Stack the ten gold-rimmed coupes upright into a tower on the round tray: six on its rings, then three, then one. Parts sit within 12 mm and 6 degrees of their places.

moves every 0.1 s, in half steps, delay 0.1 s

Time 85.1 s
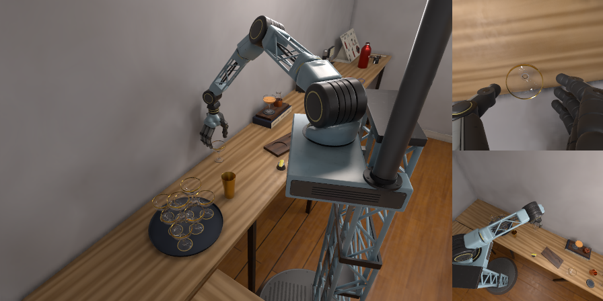C536 R471734600501600499425500434107t500434676i530564678m500564678r470564678e536579557

hold
R500498500
R500502500
R502512499
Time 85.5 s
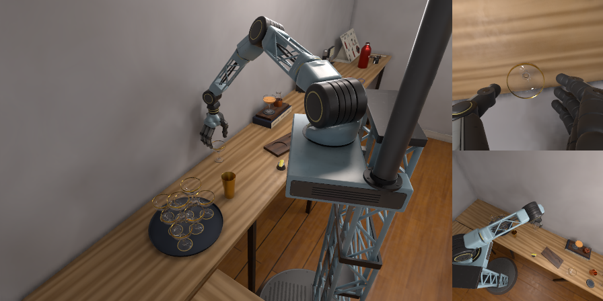C536 R471734600500600500425500433107t500434676i530564678m500564678r470564678e536579556

R506524500
R509538501
R507546502t500502500i500498500m500498500r500497500
R502546501t500506500i500494500m500494500r500493500
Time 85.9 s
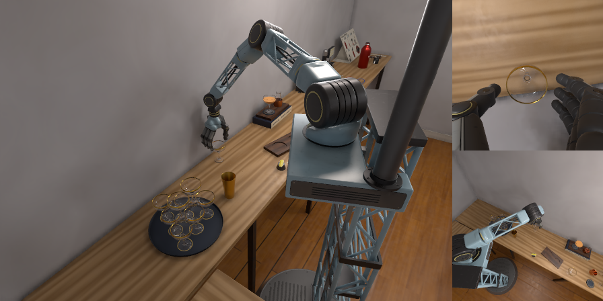C536 R472741600501600500425500434107t500434676i530564678m500564678r470564678e535585557

R500536500t500509500i500491500m500491500r500490500
R500520500t500511500i500489500m500489500r500489500
Ri500495500m500490500r500494500
Rt500494500i500495500m500499500r500494501
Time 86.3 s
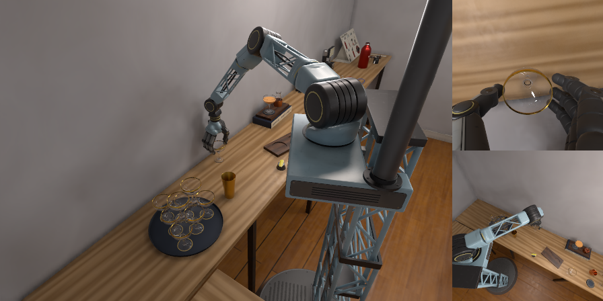C536 R472746601501600500425500434090t500442676i530553678m500556678r470552678e534589557

Rt500496500i500499500m500499500r500499500
Rt500502500i500498500m500497500r500498500
Rt500508500i500496500m500495500r500497500
Rt500509500m500494500r500496500
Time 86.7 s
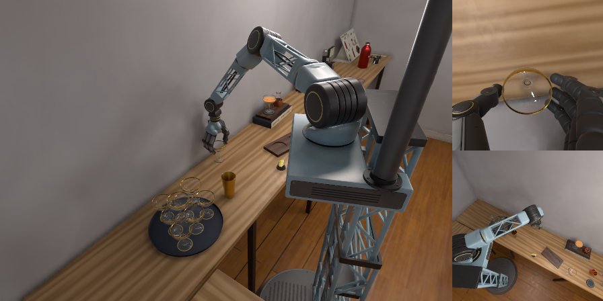C536 R472746600500600500425500434091t500441676i530551678m500555678r470550678e534589557

Rt500510500i500493500m500491500r500494500
R500494500m500490500r500494500
R499478498t500509500i500494500m500489500r500495500
R499454498t500510500m500488500
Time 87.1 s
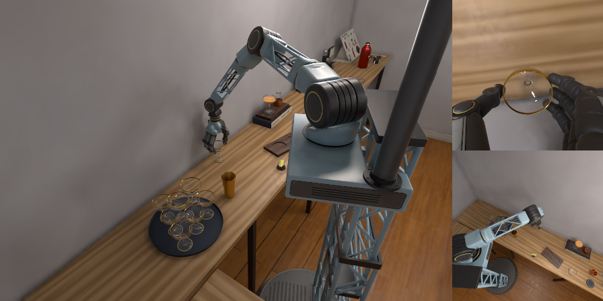C536 R472744600501600500425500433088t500443676i530547678m500554678r470544678e534587557

R498424494e520438496
R496402489
R494390481
R487388471498498501500
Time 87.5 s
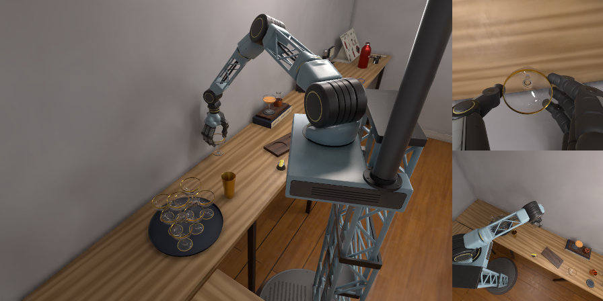C536 R471727598500600501425500434088t500442676i530547678m500554678r470544678e537572555

R481394458
R478400448
R474410435500498500500
R466420423500496500500
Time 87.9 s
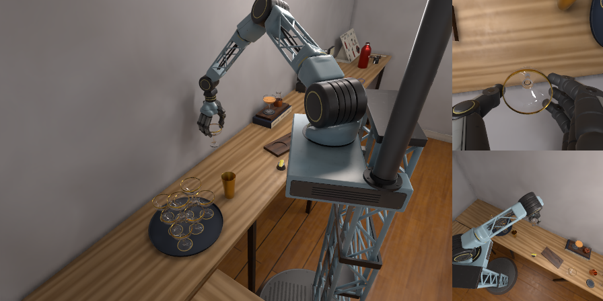C536 R467706588499600501426500433088t500442676i530547678m500554678r470544678e538553549

R462436411e483438464
R461448407498496499500
R459462402498496499500
R456470398498496499500
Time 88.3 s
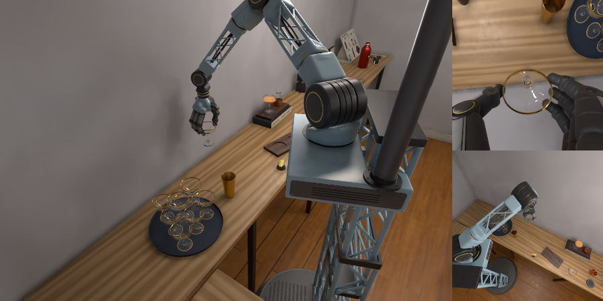C536 R459695570500600500428500430088t500442676i530547678m500554678r470544678e533541541

R455478395499496498500
R456480396500496500500
R458480398500494500500e463472461
R458478398
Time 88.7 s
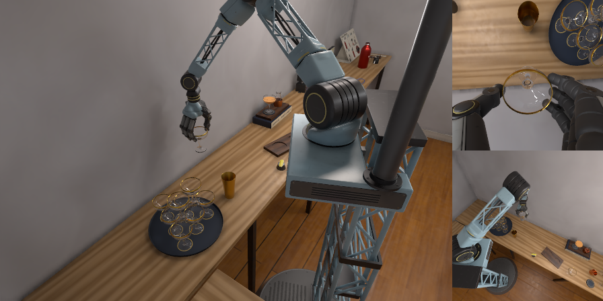C536 R450691548500600501430500428088t500442676i530547678m500554678r470544678e524533531

R458480396498496501500
R455480395498496501500
R458480396499494498500
R458478396
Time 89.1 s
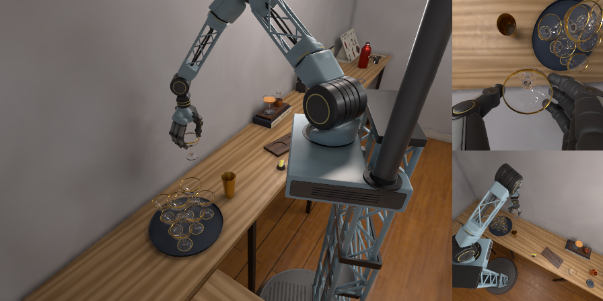C536 R441687527500600500433500426088t500442676i530547678m500554678r470544678e515528522

R456478396500496500500
R458480396498496501500e464486457
R458480396498494501500e466490458
R458484398e461494455
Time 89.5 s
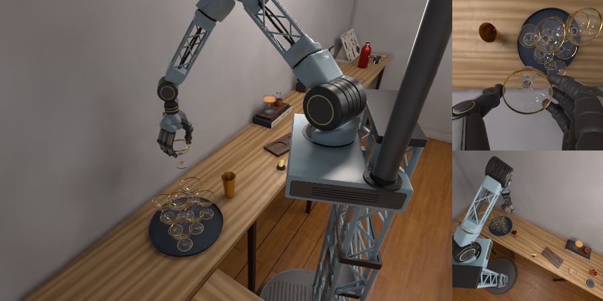C536 R433683506500600500435500424088t500442676i530547678m500554678r470544678e507525511

R456496398500496500500e454500453
R457514400500496500500
R463546415498496501500
R472574435498496501500
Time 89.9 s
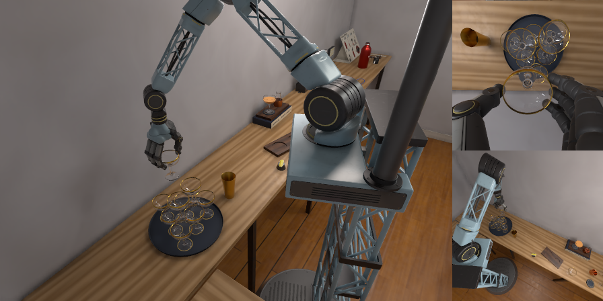C536 R424686486500600500437500422088t500442676i530547678m500554678r470544678e496527502

R483592459
R490596474
R496578489
R501554498
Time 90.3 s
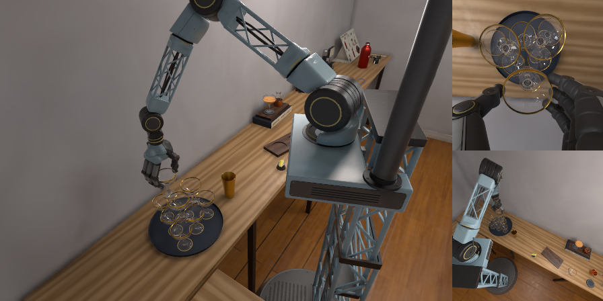C536 R421705479501600499438500422088t500442676i530547678m500554678r470544678e483539499

R502526501
hold
hold
hold
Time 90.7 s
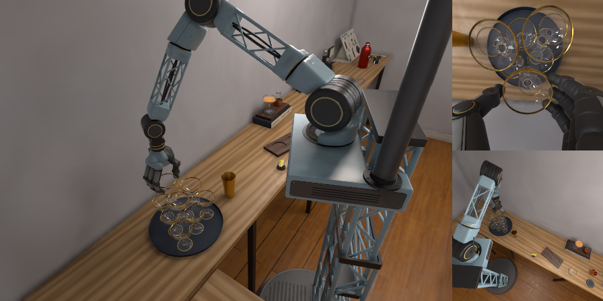C536 R422708479500600499438500422088t500442676i530547678m500554678r470544678e482542499

hold
R502510499
R503524497
R505534496
R503532497e484522496
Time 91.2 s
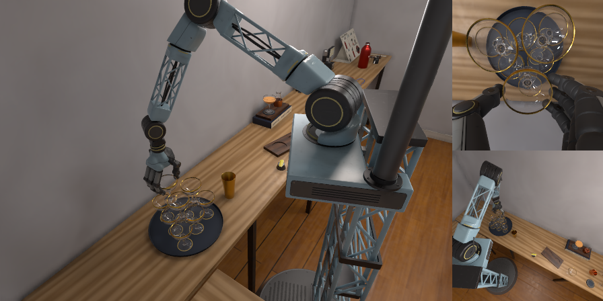C536 R422711479500600499438500422088t500442676i530547678m500554678r470544678e479544498

R502524499e489518499
R502516499t500508500i500497500m500492500r500499500e491512499
R500508500t500503500i500499500m500497500e495506497
R500504500t500499500i500501500m500501500r500501500e498502499
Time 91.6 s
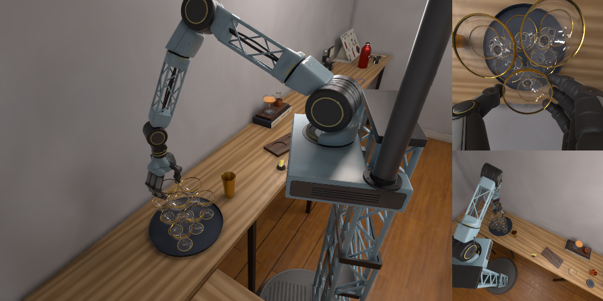C536 R422716479500600499438500422088t500442676i530547678m500554678r470544678e478547498

Re498504501
Rt500499500i500501500m500501500r500502500
Rt500499500i500502500m500501500
Rt500496500i500504500m500503500r500504500
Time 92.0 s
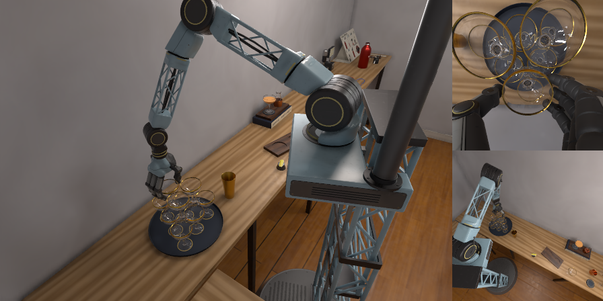C536 R422717479500600499438500422091t500441676i530548678m500556678r470545678e477547498

Rt500493500i500509500m500507500r500509500
Rt500490500i500514500m500510500r500515500
Ri500513500m500507500r500515500
Rt500496500
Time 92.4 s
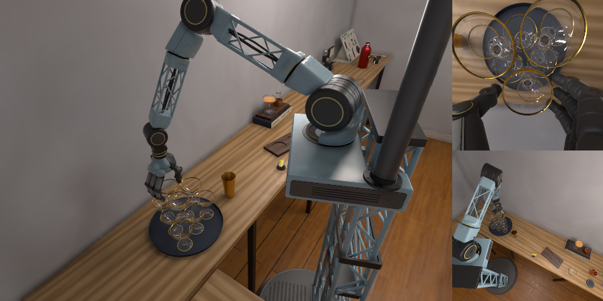C536 R422717479500600499438500422106t500434676i530559678m500563679r470556678e477547498

Rt500500499m500500499r500505500
Rt500502500
R500486500
R500466500r500501500
R505446503
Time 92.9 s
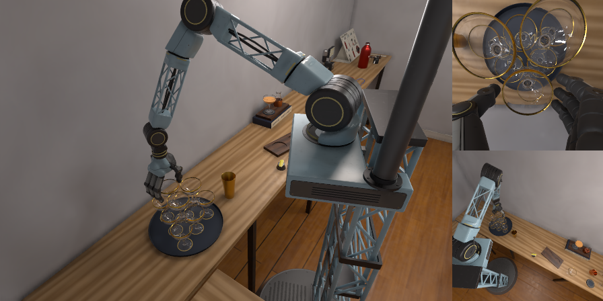C536 R422715479500600499438500422107t500433676i530564678m500564678r470564678e479545498

R513440509502502499500
R532448528502506501500e542452514
R556464552502510501500e549454523
R579482572501512502500e552458526
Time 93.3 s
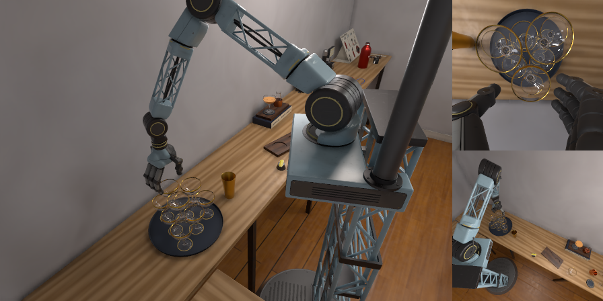C536 R426704482499600501436500423107t500433676i530564678m500564678r470564678e487535500

R587490580501512502500e549462523
R589498579502512501500e547468523
R589502579503514503500e542474521
R589504579503514503500e537478518
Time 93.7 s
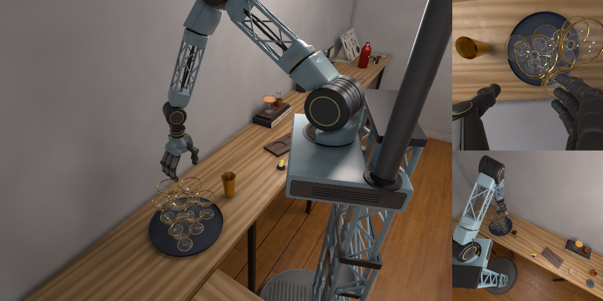C536 R444702498497600502430500429107t500433676i530564678m500564678r470564678e496528504

R592506581504514501500e535480519
R590508581504514501500e531486518
R589510579504514501500
R587508580505514503500
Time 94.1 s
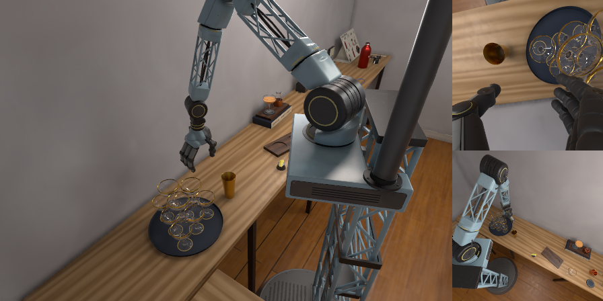C536 R462704515496600505423500437107t500433676i530564678m500564678r470564678e503525508

R589510579505514503500
R590510581504514501500
R590512581502514501500
R588510582502514501500
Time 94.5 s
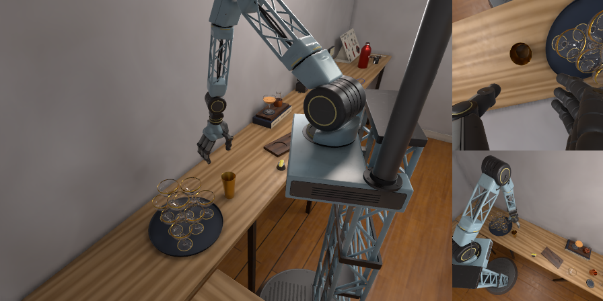C536 R480706531495600508417500444107t500433676i530564678m500564678r470564678e509525513

R589512579505512503500
R589512579505512503500
R587512578504514501500
R590512581504514501500
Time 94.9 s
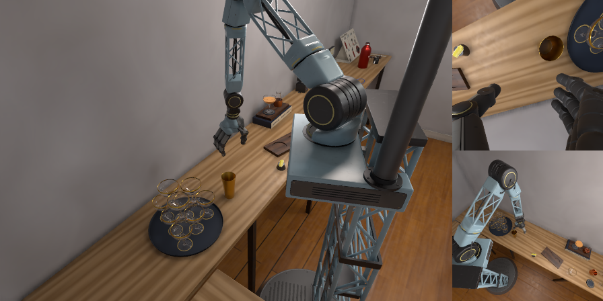C536 R498708548493599510412499452107t500433676i530564678m500564678r470564678e517527521

R590512583504514501500
R587510580504514501500
R589510577504514501500
R589512579504514501500
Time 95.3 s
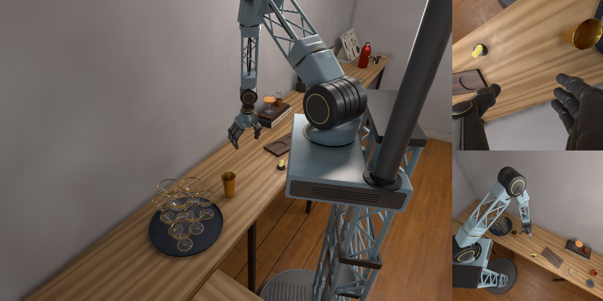C536 R514710562494599513408500460107t500433676i530564678m500564678r470564678e526529529

R590512581504514501500
R587512580507514502500
R589512579507514502500
R587512578504514501500
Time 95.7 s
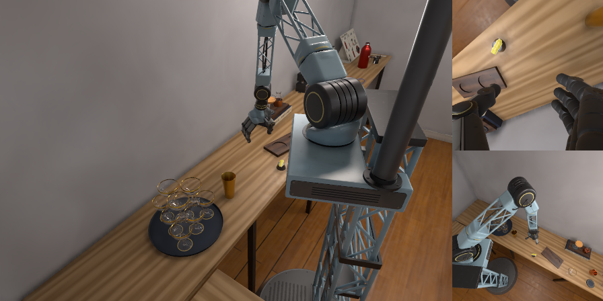C536 R533713579494598517405500469107t500433676i530564678m500564678r470564678e542533539

R587510578504512501500
R589510579504512501500
R587512578504514501500
R585510579504514501500
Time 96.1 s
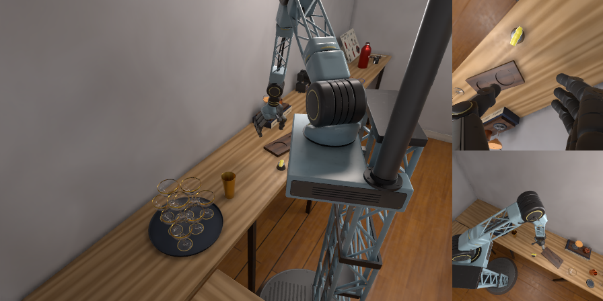C536 R551716595496598520402500478107t500433676i530564678m500564678r470564678e564538546

R587512578505514503500
R590512581505514503500
R589512579505514503500
R587510580506512500500
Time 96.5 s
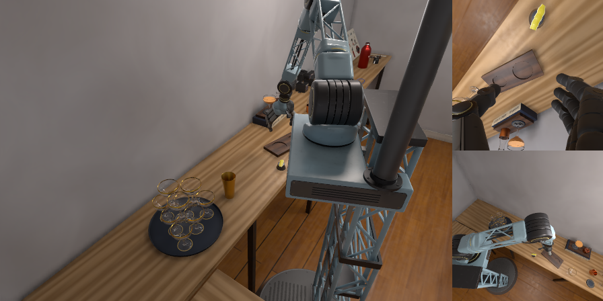C536 R569718611497597523401500488107t500433676i530564678m500564678r470564678e590546550

R587512578506512500500
R585514579506514500500
R587514580504514501500
R587512580506514500500
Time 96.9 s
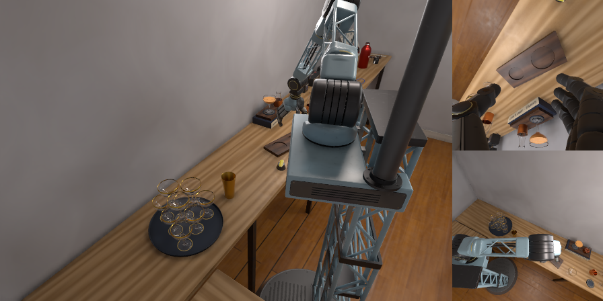C536 R589721630500596526400500499107t500433676i530564678m500564678r470564678e612560551

R589512579506514500500
R585512581506514500500
R585514581506512498500e548572500
R585516581506512498500
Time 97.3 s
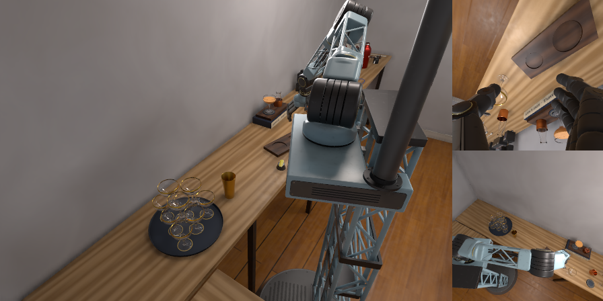C536 R607724647502596529400500509107t500433676i530564678m500564678r470564678e623574551

R587518580506514500500
R585518579506514500500
R582520577506512498500
R569522569506510498500
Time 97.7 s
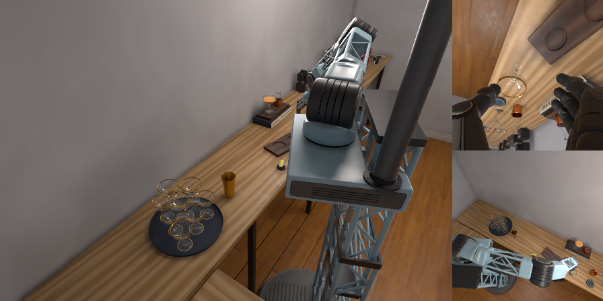C536 R625727663505595531402499518107t500433676i530564678m500564678r470564678e629592551

R553522551506508498500
R530516530506506498500
hold
hold
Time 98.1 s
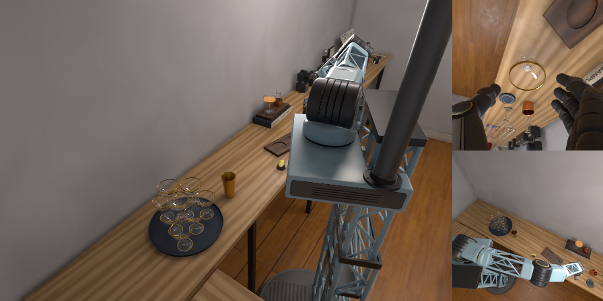C536 R635731672507594533403499523107t500433676i530564678m500564678r470564678e628603552

hold
R498500501
hold
hold
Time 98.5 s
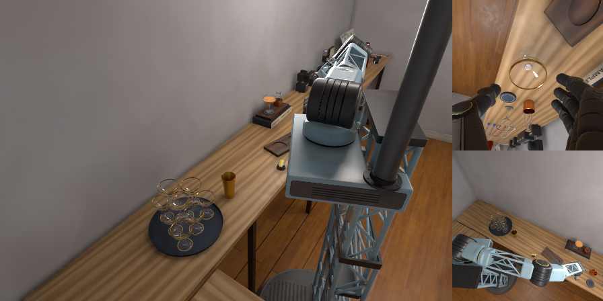C536 R635731672508594533403500523107t500433676i530564678m500564678r470564678e628602552

hold
hold
R499498498
hold
hold
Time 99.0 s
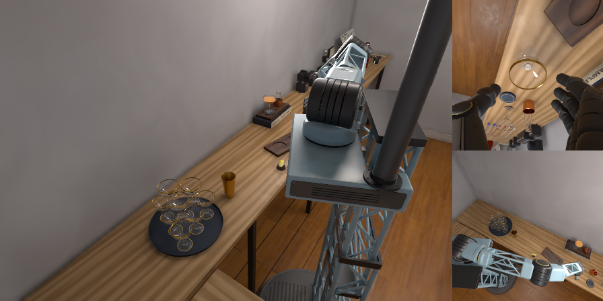C536 R635731672508594533403500523107t500433676i530564678m500564678r470564678e628602552

hold
R498514501
R498530501
R498548499
R501552502t500502500i500499500m500497501r500499500
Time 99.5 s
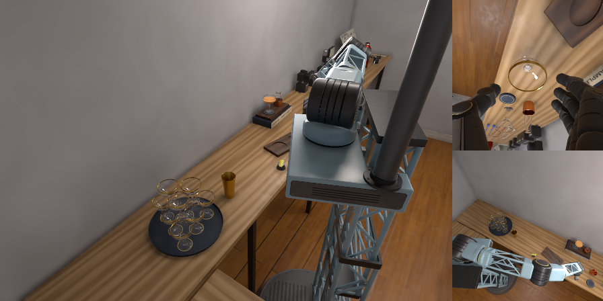C536 R635735672508594533403500523107t500433676i530564678m500564678r470564678e627607553

R500554500t500505500i500495500m500494501r500495500
R502542499t500509500i500492500m500490501r500492500
R502524499t500511500i500490500m500489500r500490500
Ri500489500m500490500r500489500
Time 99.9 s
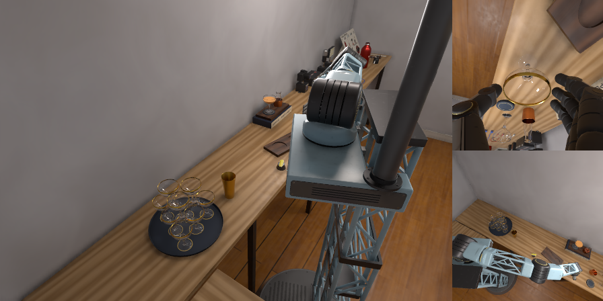C536 R635745672508594533403500523094t500439676i530559678m500557679r470558678e624616553

R500498500t500502500i500495500m500501500r500495500
Rt500493500i500495500r500495500
Rt500499500i500500499m500498500r500500499
Rt500504500i500498500m500495500r500498500
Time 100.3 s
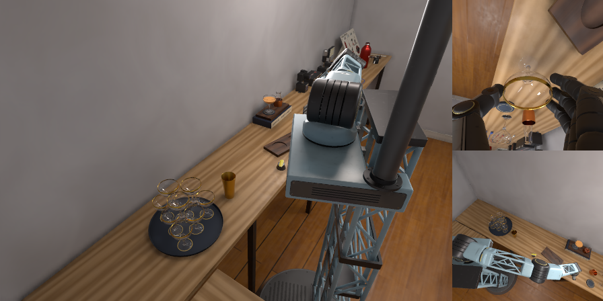C536 R635745672508594533403500523094t500439676i530550678m500556679r470550678e624616553

Rt500510500i500497500m500493500r500497500
Rt500508500
R500496500t500510500i500495500m500491499r500495500
R500478500i500495500m500489499r500495500e508484500
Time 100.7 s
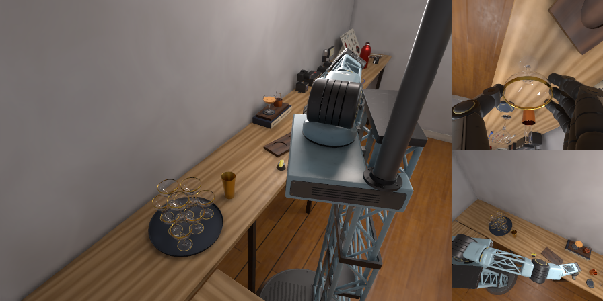C536 R635745672508594533403500523088t500443676i530548678m500555679r470548678e624616553

R500454500e515458495
R500420500t500510499m500488499r500496499e520428496
R499398496
R496384495
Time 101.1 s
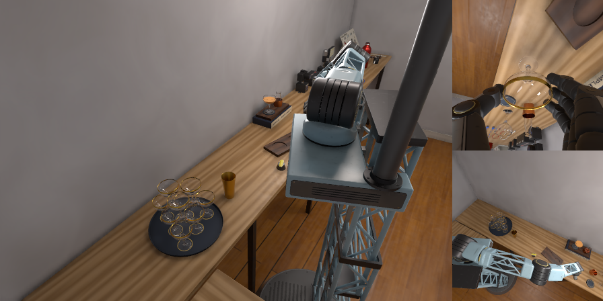C536 R635732672508594534403500523087t500443676i530545678m500554678r470546678e628602552

R488388487498496501500
R469398468498492501500
R450412446498488501500e513380473
R435430430498486501500e508386470
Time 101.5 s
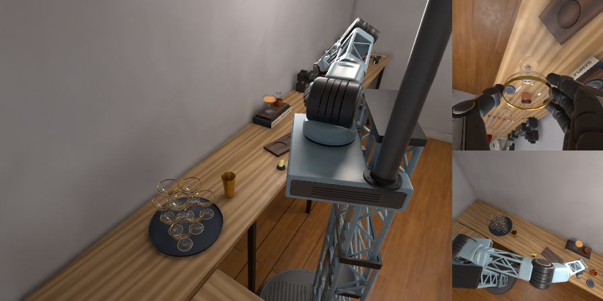C536 R631713668507594534402500520087t500443676i530545678m500554678r470546677e630585550

R424444423498482501500
R419456420498482501500e469392480
R418466416498482501500e445394485
R415470415498482501500e443406486
